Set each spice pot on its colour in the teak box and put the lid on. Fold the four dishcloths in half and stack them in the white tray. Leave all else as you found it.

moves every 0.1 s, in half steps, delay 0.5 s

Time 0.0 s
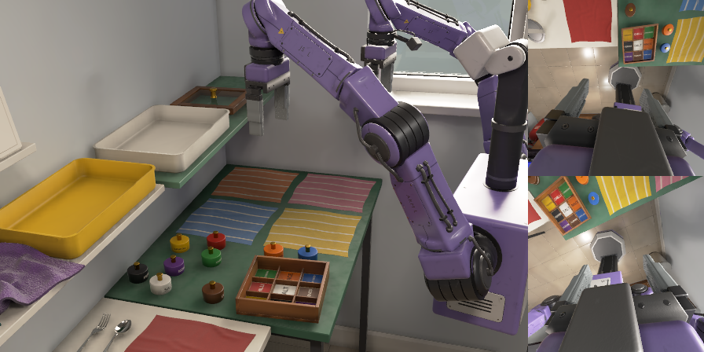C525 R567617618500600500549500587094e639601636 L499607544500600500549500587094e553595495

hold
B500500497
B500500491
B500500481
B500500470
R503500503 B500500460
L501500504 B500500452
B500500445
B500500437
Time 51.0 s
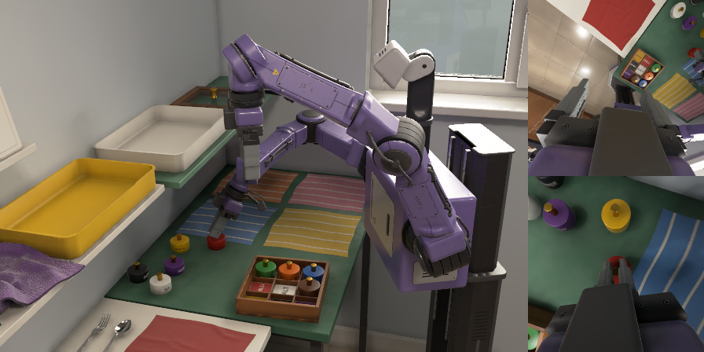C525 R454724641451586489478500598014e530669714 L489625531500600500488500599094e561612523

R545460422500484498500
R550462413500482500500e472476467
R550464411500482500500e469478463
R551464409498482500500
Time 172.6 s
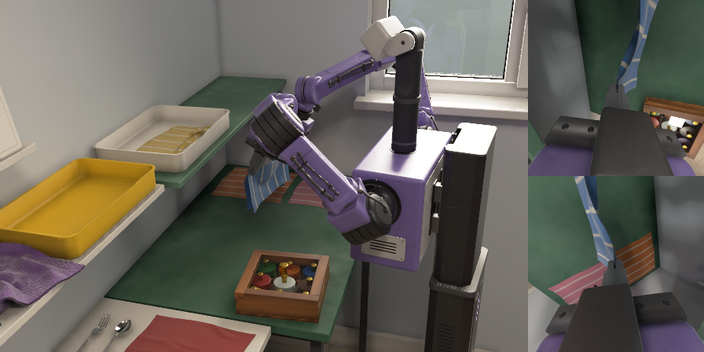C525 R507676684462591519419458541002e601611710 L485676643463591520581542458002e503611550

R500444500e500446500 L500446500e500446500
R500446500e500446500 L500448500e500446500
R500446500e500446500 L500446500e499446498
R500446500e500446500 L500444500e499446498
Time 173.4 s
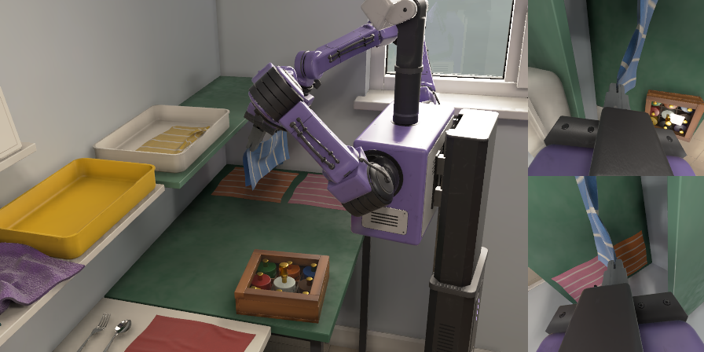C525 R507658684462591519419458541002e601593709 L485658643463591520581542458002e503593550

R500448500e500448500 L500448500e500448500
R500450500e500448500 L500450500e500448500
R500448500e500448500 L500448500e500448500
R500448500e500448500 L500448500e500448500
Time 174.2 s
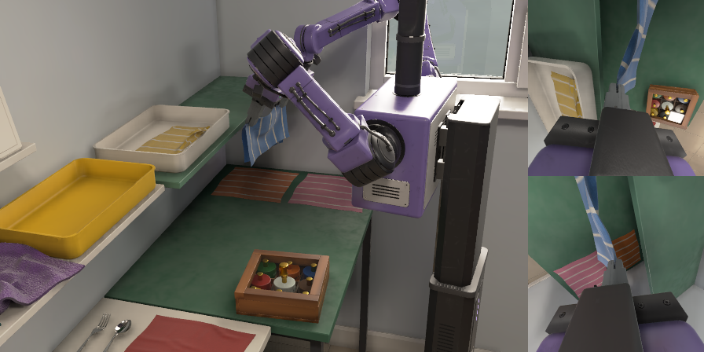C525 R507640684462591519419458541002e601575710 L485640643463591520581542458002e503575550

R500484500 L500484500
hold
hold
hold
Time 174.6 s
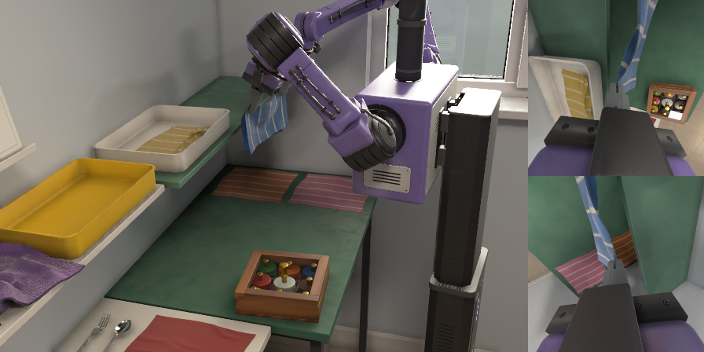C525 R507632684462591519419458541002e601566710 L485631643463591520581542458002e503566550

hold
hold
B500500507
B500500523
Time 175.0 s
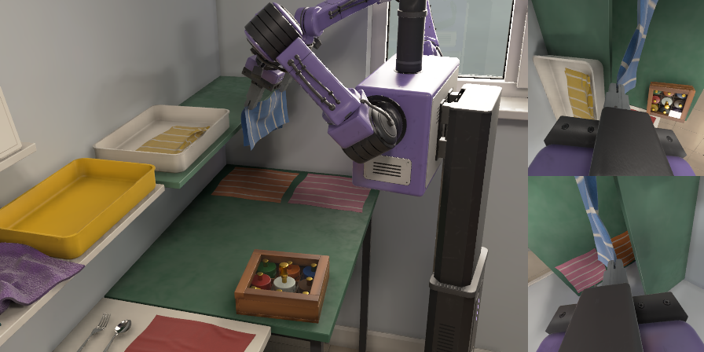C525 R507629684462591519419458541002e601561710 L485629643463591519581542458002e503561550

R499500498 L499500498 B500500542
R496500495 L498500494 B500500556
L497500492 B500500559
B500500553
B500500538
B500500518
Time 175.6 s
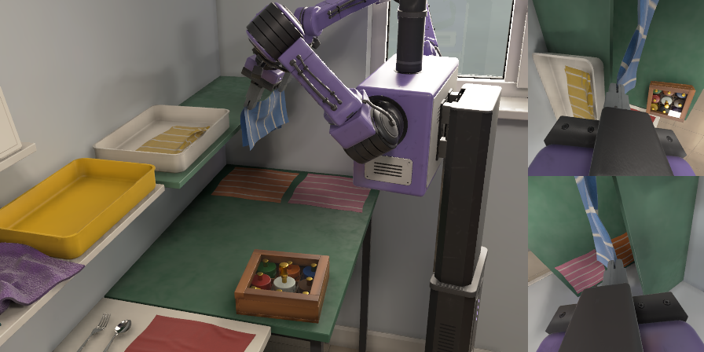C525 R506629683462591519419458541002e598561710 L485629642463591519581542459002e504561548

L504498507
R504500507
hold
hold
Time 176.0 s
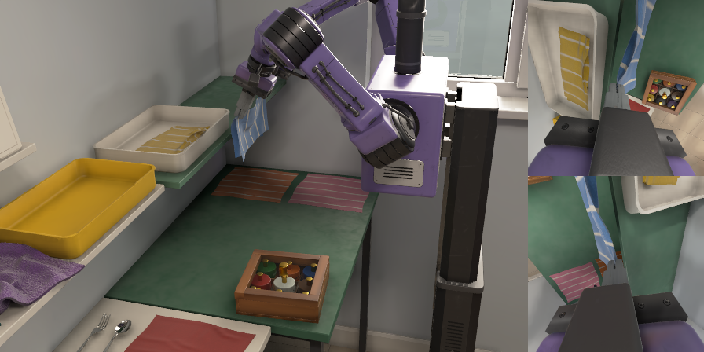C525 R492629666460591512413458526002e580561709 L479629622460591513587542474002e513561534

hold
hold
hold
hold
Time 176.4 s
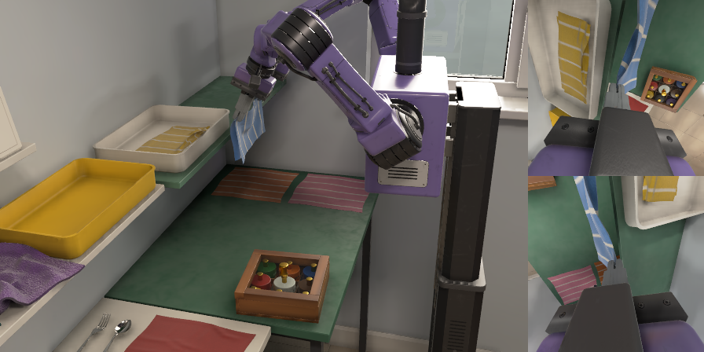C525 R490629663459591511412458523002e577561709 L479629618459591511588542476002e515561532

hold
hold
R498492496 L498492496
R496484493e495504503 L496484493
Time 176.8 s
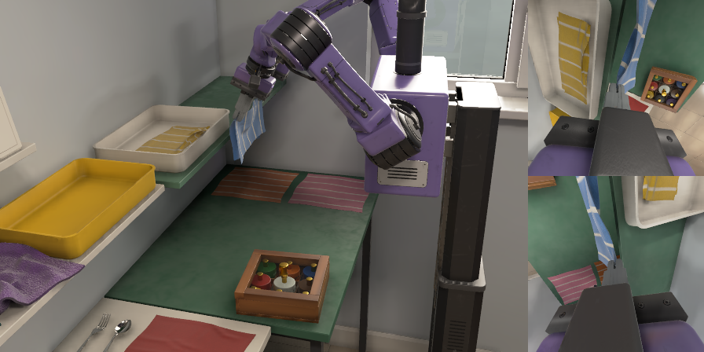C525 R491629664459591511412458523002e577561709 L479629619460591511588542476002e515561532

R494472489e489508506 L493470490
R494462488500502500500e484512508 L491462487
R491448482e481508503 L487450484499502498500
R489438479499502498500e477504499 L485440481
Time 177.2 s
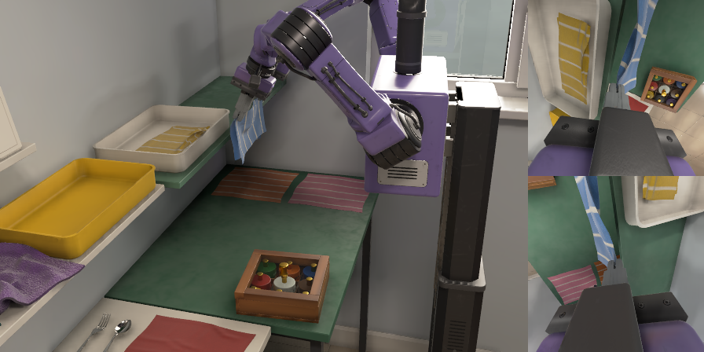C525 R491629664459591511412458523002e577561709 L479629619460591511588542476002e515561532

R484428474499502498500e476498488 L481428476
R481420472e476486474 L476420472500502500500
R469416471500502500500e475478461 L465416471
R458418470501502502500e470474450 L453418470500502500500
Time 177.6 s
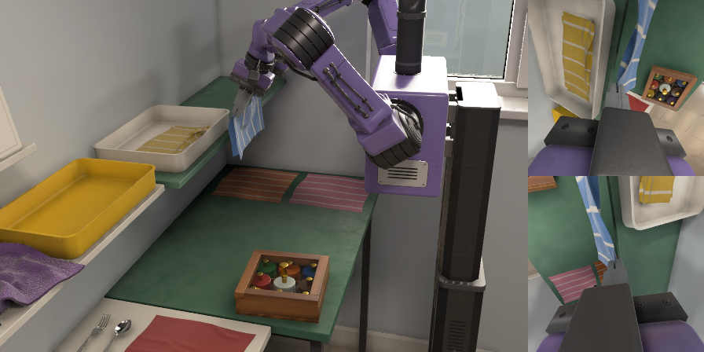C525 R490625662459591511412458524002e576562710 L478625618460591511588542476002e516561530

R441428472501504502500e458478445 L437428474501502502500
R426440475 L423442477
R411456481500502504500 L409458482500502504500
R402474485 L401474486
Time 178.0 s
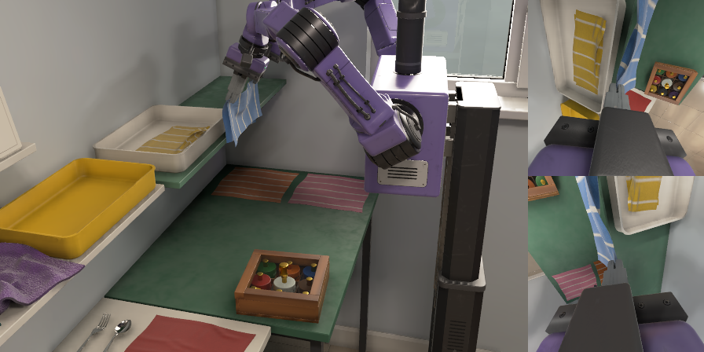C525 R487614659460591511412459525002e572562708 L475614614460591511588541475002e518561526

R399488492501500506500 L398488490501500506500
R398498494502500508500 L396498495501500506500e462526526
R397504497 L396504495502500508500e460530527
R395506498502500508500 L397506497502500508500e460532532
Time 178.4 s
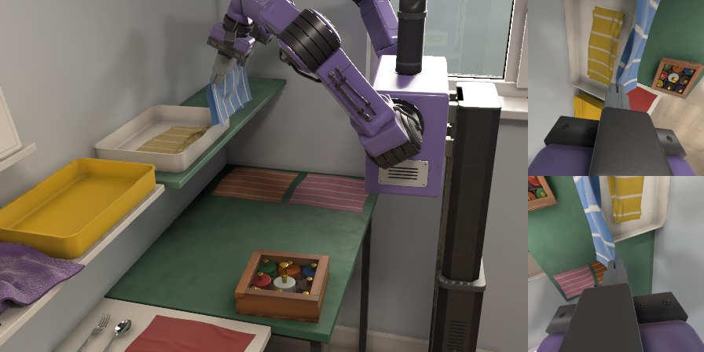C525 R479601654461591512413459527002e566558699 L465601609460591513587542474002e518561525

R395508498502500508500 L397508497e463532537
R395510498 L397510497502500508500e465532541
R398514499504500507500 L400514498e465534545
R403518500 L405518499502500508500e468536546
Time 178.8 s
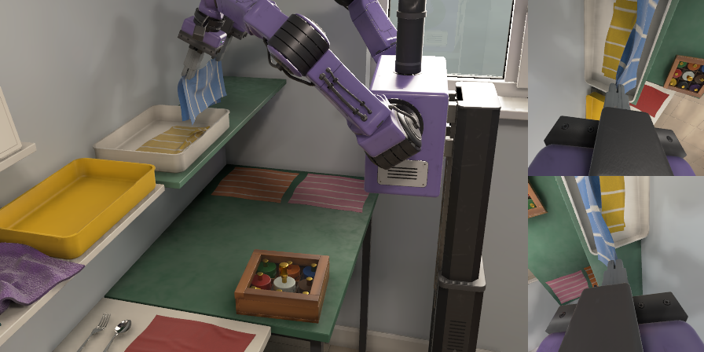C525 R465598652459590513414457527002e555559690 L451598608459590513586543473002e513564529

R415526501502500508500 L414524499
R427532502 L427532502
R443538503 L443538503502500504500
R457542504502500504500 L457542504
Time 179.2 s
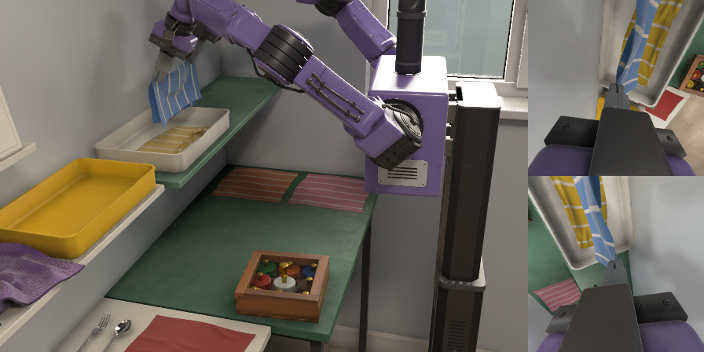C525 R445599651456589513415454526002e543564682 L431599607456589514585546474002e506569535

R471542504 L473540505
R482538505 L484538504
R490530503 L492530502
R496524502 L496522502
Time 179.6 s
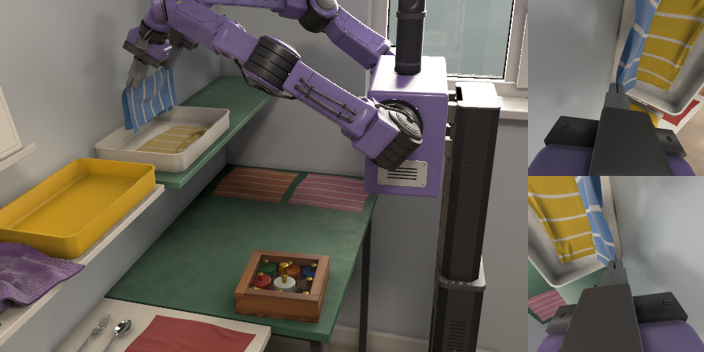C525 R430603651454587514416451526002e532573672 L416603606454587514583548474002e501576543

R498514501 L498514501
hold
hold
hold
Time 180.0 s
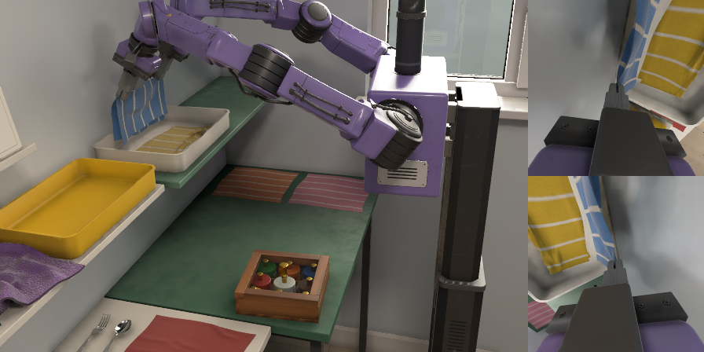C525 R424610652452587515417450526002e528579669 L410610607453587515583549474002e499580546

hold
hold
hold
hold
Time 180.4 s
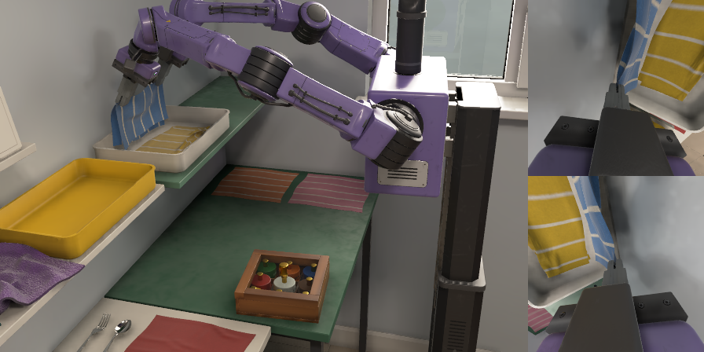C525 R423613652452587515417450525002e528580670 L409613607453587515583550474002e498581546

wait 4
R498506501 L498506501
R498514501 L498514501501498502500
R502526499 L502526499
R507532496 L508532498
R520530494 L520530494
R529524492 L529524492e504496460
R537520490 L537520488
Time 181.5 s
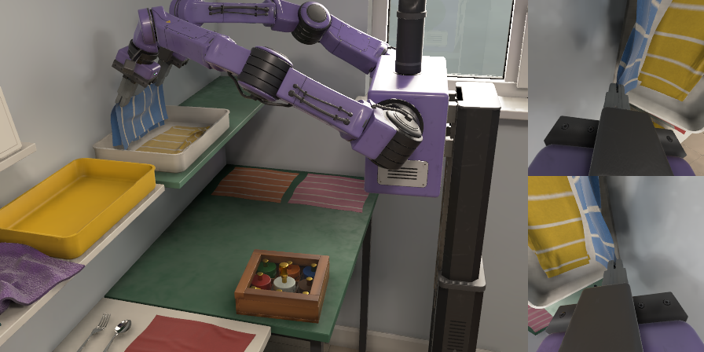C525 R423613652452587515417450525002e528580670 L409613607453587515583550474002e498581546

R539520489 L539518489
R539522489 L537522490
R535526489 L536526491
R533526490 L533528490
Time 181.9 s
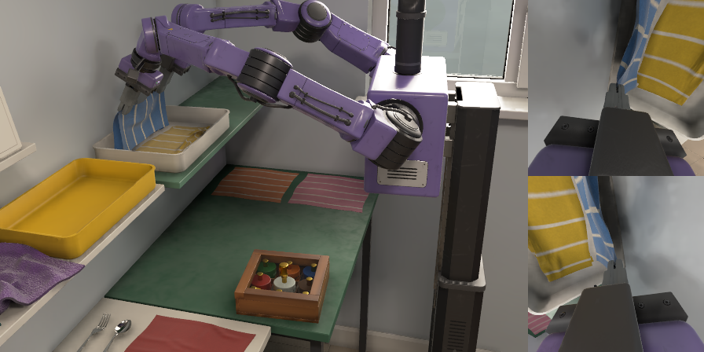C525 R424618651452587515417450525002e529579672 L410618607452586515583550475002e498581543

R531528491 L533528490
R533528490 L533528490
R533528490e512492519 L534528491
R533528490e511492517 L531528491
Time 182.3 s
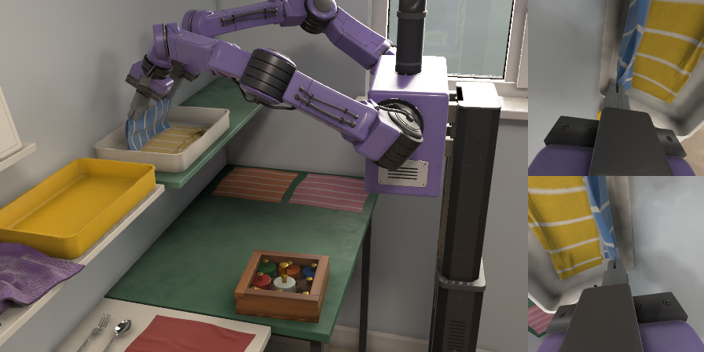C525 R431622649452586515417450525002e532574677 L417622605452586515583551475002e499579535

R533528490 L531530491
R532530492 L531528491
R531530491 L533528490e507504474
R533530490 L533528490
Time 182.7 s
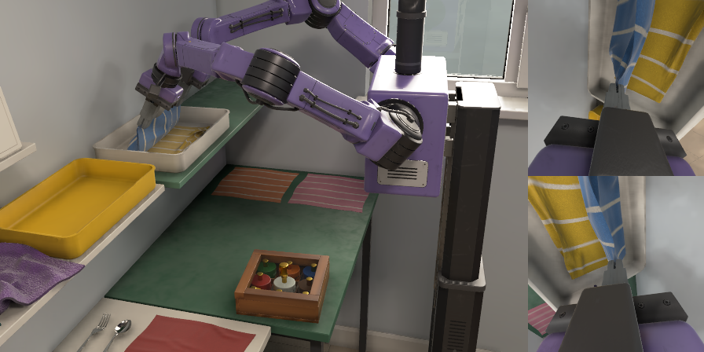C525 R435626648452587515417450525002e535571679 L422626603452586515583550475002e501578530

R533528490 L533530490
R533528490 L531530491
R531528491 L532528492
R529526492 L529526492
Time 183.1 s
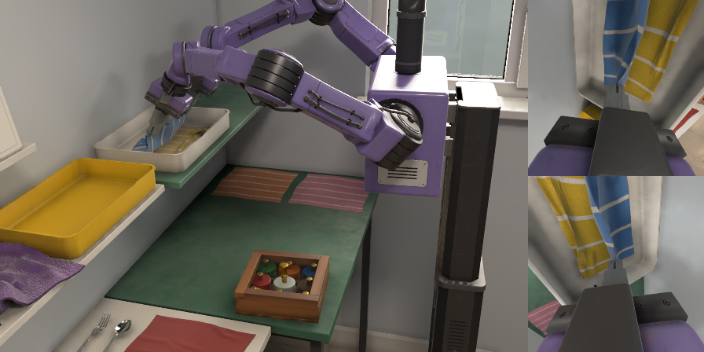C525 R441632646452586515417450525002e538569682 L428632602452586515583550475002e502577526

R526524493 L526524493
R521518493 L521520493
R515514494 L516514496500502500500
R510508497
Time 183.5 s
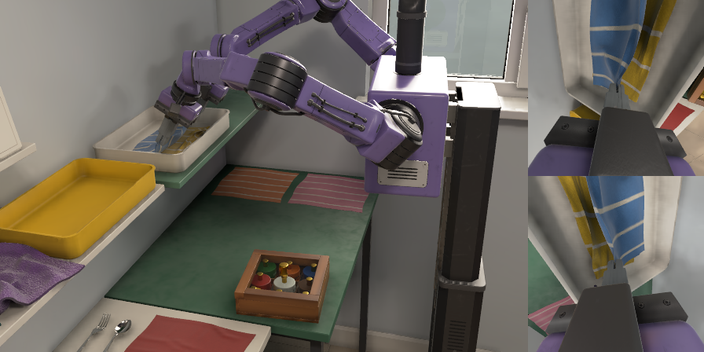C525 R447637644452587515417450525002e540568682 L433637600452586515583550475002e504578522

hold
hold
hold
R500500500500500500520 L500500500500500500520
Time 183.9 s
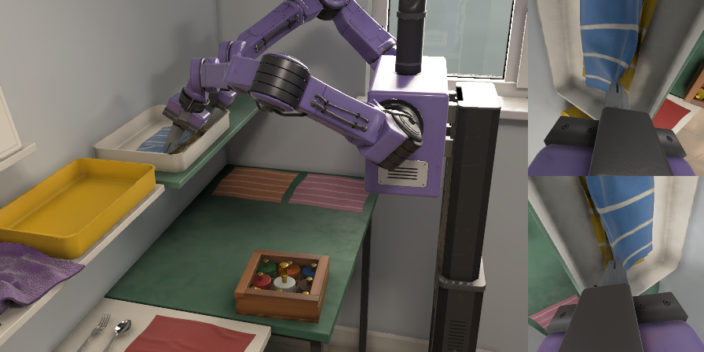C525 R451640643452587515417450526002e541566682 L437641599452586515583550475002e505578519

hold
hold
hold
L502500499
R503494501 L504496498
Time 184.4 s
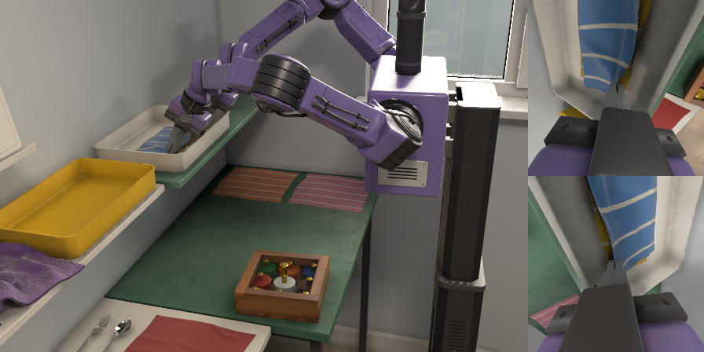C525 R452641643452587515417450525002e541566682 L438641598452586515583550475002e505578518

R506488499 L508488498
R512480496 L512480496
R516474496 L516472496
R520466494 L520466494e511492487
R523458493 L523460493e515490485
R527452491 L528452492e519486484
